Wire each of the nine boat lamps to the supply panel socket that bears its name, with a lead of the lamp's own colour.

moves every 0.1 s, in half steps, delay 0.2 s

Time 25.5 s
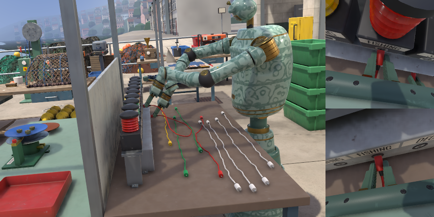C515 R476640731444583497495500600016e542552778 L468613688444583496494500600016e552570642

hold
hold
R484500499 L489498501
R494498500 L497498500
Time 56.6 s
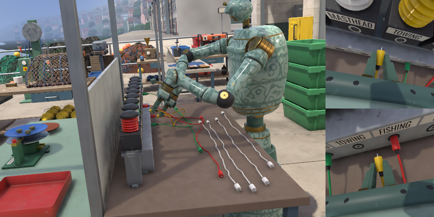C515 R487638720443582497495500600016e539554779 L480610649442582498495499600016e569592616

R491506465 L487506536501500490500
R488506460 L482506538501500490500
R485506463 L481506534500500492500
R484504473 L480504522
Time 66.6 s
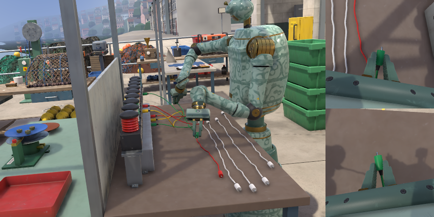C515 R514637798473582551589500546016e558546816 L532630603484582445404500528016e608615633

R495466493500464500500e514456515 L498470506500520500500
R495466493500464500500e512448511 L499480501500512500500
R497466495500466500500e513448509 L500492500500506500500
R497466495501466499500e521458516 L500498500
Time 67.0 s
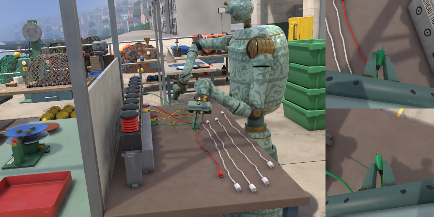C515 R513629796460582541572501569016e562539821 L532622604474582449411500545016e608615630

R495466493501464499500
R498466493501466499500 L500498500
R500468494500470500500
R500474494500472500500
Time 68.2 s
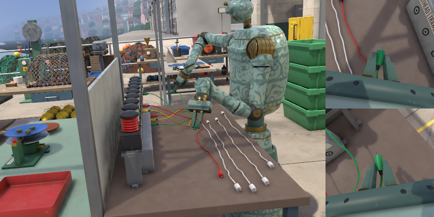C515 R512617794446582519534500594016e576529830 L532622604473582449412500547016e608615630

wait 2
B500502500
B500507500
B500515500
B500524500
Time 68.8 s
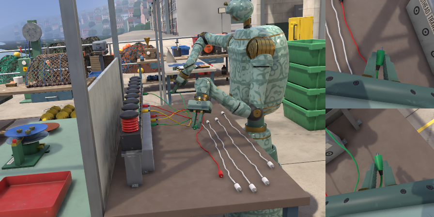C515 R512617793446582519534500594016e576529830 L532622604473582449412500547016e608615630

B499532500
B499539500
B499545500
B500549500
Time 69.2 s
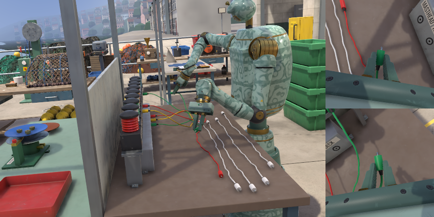C515 R512617782446582519534500594016e577529820 L532622592473582449411500547016e609615621

B500553500
B499557500
B499559500
B499559500
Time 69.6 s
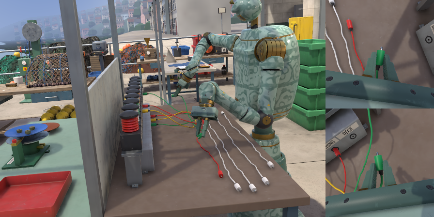C515 R514617760446582519534500594016e578529799 L534622570473582449412500547016e610615599

B499559500
B499556500
B499554500
B499550500
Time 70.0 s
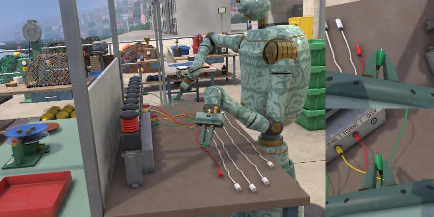C515 R516617734446582519534500594016e580529774 L536622544473582450412500547016e612615574

B500545500
B500539500
B500533500
B499525500
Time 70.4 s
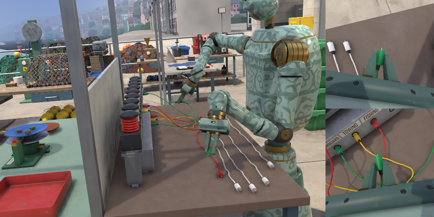C515 R517617712446582519534500594016e581529752 L537622523473582450412500547016e613615552

B499516500
B500508500
hold
hold
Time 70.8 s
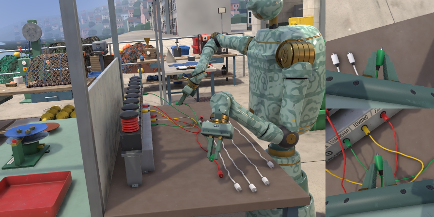C515 R518617703446582519534500594016e582529740 L538622513473582450412499547016e614615540

hold
hold
hold
hold
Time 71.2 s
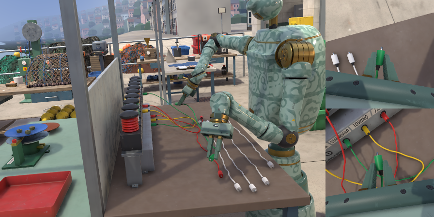C515 R518617703446582519534500594016e582529740 L538622514473582449412500547016e614615540

hold
hold
hold
hold
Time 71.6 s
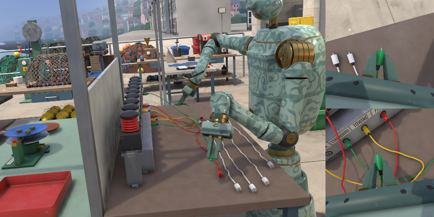C515 R518617703446582519534500594016e582529740 L538622514473582449412500547016e614615540

hold
R498496487500498500500 L495498512500504500500
R494492473500496500500e485502492 L489494528500510500500
R487486454500492500500e475508489 L482492548500518500500
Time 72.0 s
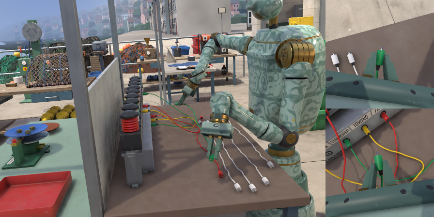C515 R518617703446582519534500594016e582529740 L537622514473582450412500547016e614615540

R482482439500488500500e469512481 L473488567500524500500e495502506
R477480421500486500500e457512473 L464486586500530500500e477498520
R475478408500484500500e445504459 L459486597500536500500e470498527
R473478401500484500500 L458484602501538501500e469496526
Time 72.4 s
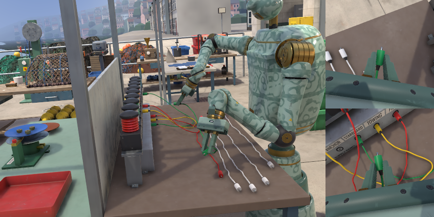C515 R514614692445582516527500596016e577530737 L533620526466582453420500559016e612615542

R473478401499484501500 L458482602503536500500e467492522
R474480400497484500500 L459482603503536500500
R473484401499484499500 L459482603500538500500
R473484404500484500500 L459484603501538501500e460486518
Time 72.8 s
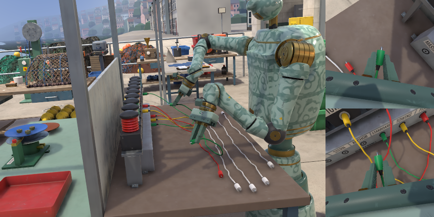C515 R508609670443582509516500599016e564529725 L523616548455582465439500579016e605614547

R473482404500482500500 L459484603501538501500e457484512
R465486413500484500500 L460492593501536501500e458482505
R459492429500486500500 L458504580501532501500e459480495
R455500449499488501500 L454524561501528501500e463480475
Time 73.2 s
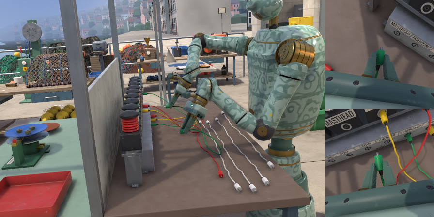C515 R501606649443582502504500600016e554527710 L514613570447582479463500593016e596611552

R453504466499492501500 L453544541501526501500
R461504484500494500500 L453562520501522501500
R473504495 L451572504501518501500
R487502502 L453568498501516501500
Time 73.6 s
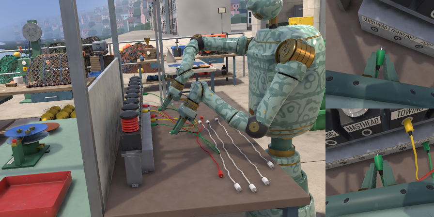C515 R491606639443582498496500600016e549529700 L504620582443582490483500598016e588607549

L462560498501514499500
R501498501 L473544497500510500500
L484528497501506501500
L494514498
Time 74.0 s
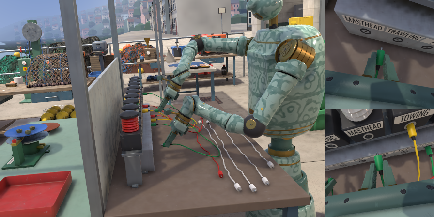C515 R489607639443582497495500600016e548530699 L495635582443582496494500600016e583603542

hold
hold
hold
L498500506
L494502513
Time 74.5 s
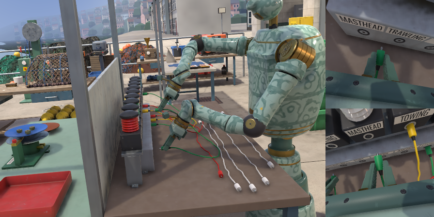C515 R489607639443582497495500600016e548530699 L493637582443582498495500600016e583603541

L492506525
L488508535
L484508536e479486527
L481506534
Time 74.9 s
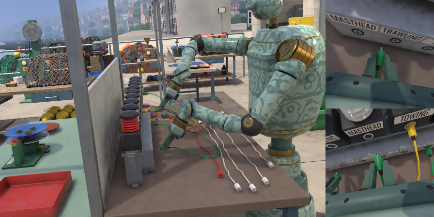C515 R489607639443582498495500600016e548530699 L492639586443582497495500600016e581602544

L480504522
L481502512
L482498505
L483498501
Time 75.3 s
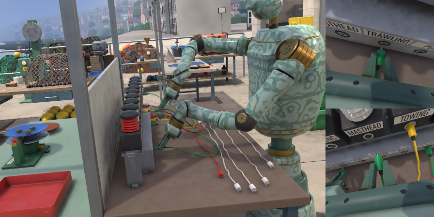C515 R489607639443582498495500600016e548530699 L487640592443582497495500600016e577599549

L483498498
L483498498
L480498498
L476498497
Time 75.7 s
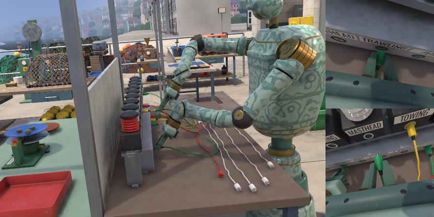C515 R489606639443582497495500600016e548530699 L484640592443582498495500600016e574597551

L476498497
L480498498
hold
hold
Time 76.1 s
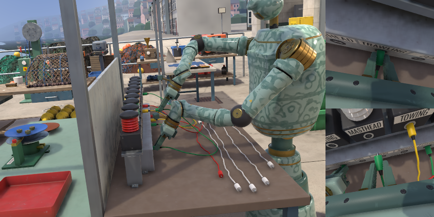C515 R489606639442582497495500600016e548530699 L483640592444583497495500600016e573595553

hold
L489498498
L494498498
L500498500
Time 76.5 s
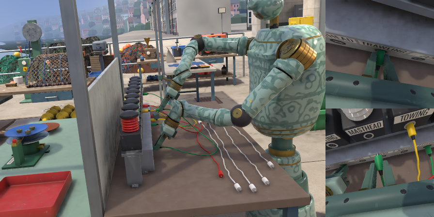C515 R489606639442582497495500600016e548530699 L483640592444583497495500600016e573595553

L503498500
L503498500
hold
hold
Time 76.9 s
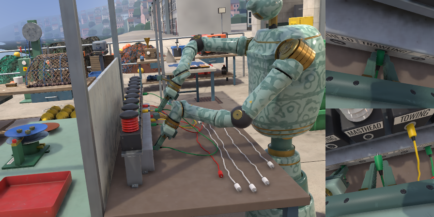C515 R488607639443582498495500600016e548530699 L483640592443582498495500600016e574596552

L506498500
L508498500
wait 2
L506498500
L503498500499500499511
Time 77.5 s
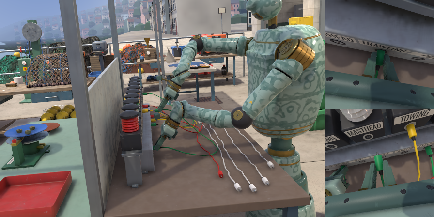C515 R488607639443582497495500600016e548530699 L483640592442582498495499600016e574597552

hold
hold
hold
hold
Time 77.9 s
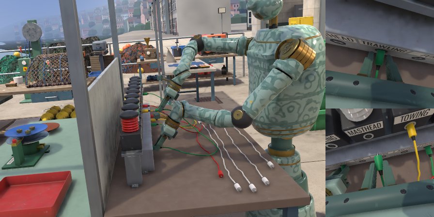C515 R489607639443582497495500600016e548530699 L483640592443582497495500600027e574596552

L506492500
L513482498
L522470496
L534458492
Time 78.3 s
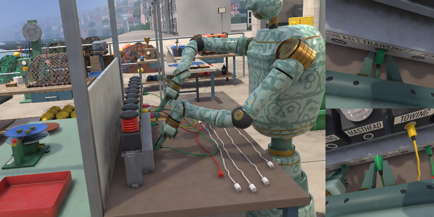C515 R489607639443582497495500600016e548530699 L484639592443582497495500600027e574597552

L542442483e520518478
L550434477e523518475
R498500493 L553430470
R496502483 L554428463
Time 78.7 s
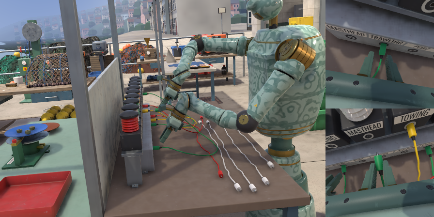C515 R489607639443582497495500600016e548530699 L492629590442582498496500600027e578600548

R494504468 L550436453
R490506457 L543448442
R487508443 L537460428
R486508437 L532470419e526508456
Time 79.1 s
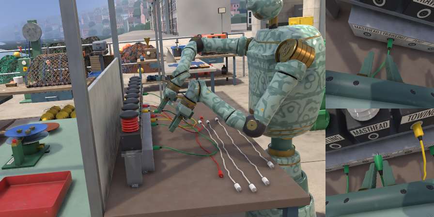C515 R487607634443582498495500600016e547531695 L503614581442582498496500600027e584604544

R487508443 L525480421e523504451
R487506451497500500500 L520486429
R492504466 L514490448
R496502478 L508492467
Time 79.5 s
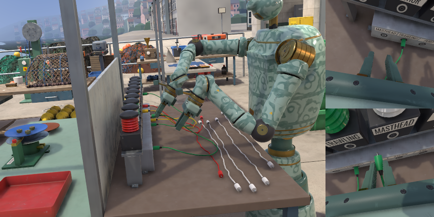C515 R484610621443582498495500600016e544534683 L509608565443582498496499600027e590606536

R499500489 L503496484
hold
hold
hold
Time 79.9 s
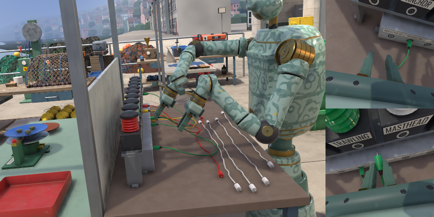C515 R483610617443582497495501600016e543535678 L511607559443582498496500600027e592606531

R498500493501500499500
R495502485501500496500
R493504472501500490500
R488506462501500487500
R485508460502500486500
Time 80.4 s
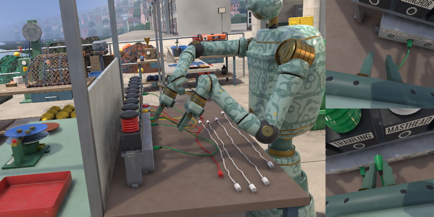C515 R482610616444583497495500600016e543536676 L511607559443582497495500600027e592606531

R482506463501500487500
R481504473500500492500
R482502484500500494500
R483500493
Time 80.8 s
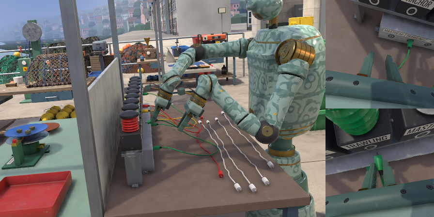C515 R479612607453588498495500600016e543540665 L511607559443582497495500600027e592606531

R481500497
R482498500
R473498500
R467498500
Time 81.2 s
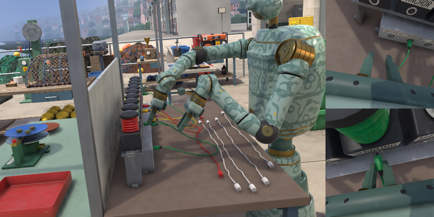C515 R475613605456590498496500600016e544542659 L511607559443582497495500600027e592606531

R462500501
R460502499
R462504501
R462504501
